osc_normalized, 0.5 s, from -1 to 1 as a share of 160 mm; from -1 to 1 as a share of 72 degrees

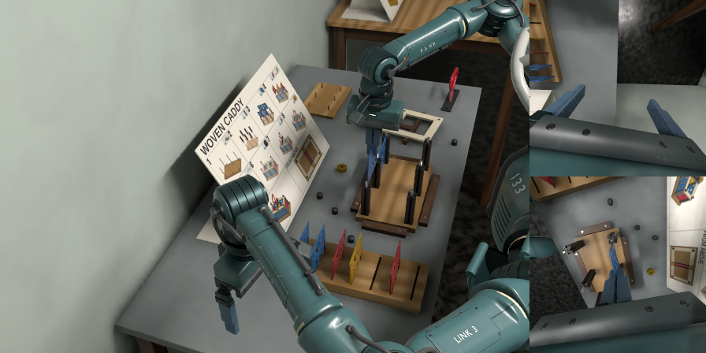R 446 -108 165, 0 -2 -100, 98 20 0, 2. L 418 399 215, 0 0 -100, 0 100 0, 110. Base. Camera 31 855 954, 46 -62 -63, -83 -55 -8

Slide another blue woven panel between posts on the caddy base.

[0.001, 0.000, -0.024, -0.006, 0.004, 0.000, 1.00, 0.000, 0.000, 0.000, 0.000, 0.000, 0.000, -1.00, 0.000, 0.000, 0.000]
